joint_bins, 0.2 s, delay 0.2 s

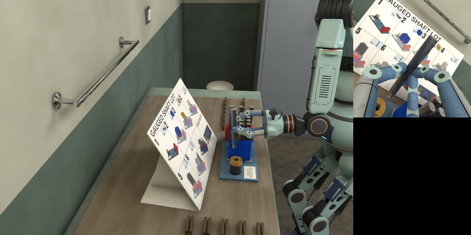R joints -41 42 120 59 -83 72, 524 202 201, 95 -30 -8, -29 -95 8, 8, tips 0 -19 146, 3 6 143, -7 6 142. Torso joints 280. Base. Camera 873 1106 750, -15 -87 -47, -98 18 -3

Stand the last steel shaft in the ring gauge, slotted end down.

127 133 125 129 125 130 18 128 128 128 128 128 128 128 128 128 128 128 128 128
